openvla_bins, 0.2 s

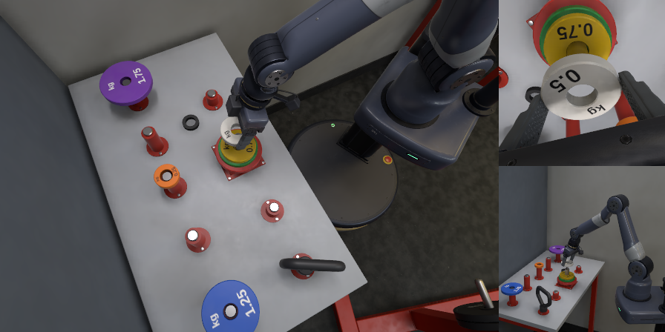R -30 -90 674, -30 40 86, 24 91 -34, 80. Base. Camera 1558, 3 -36 -93

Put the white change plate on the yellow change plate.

131 130 130 128 128 128 159 128 128 128
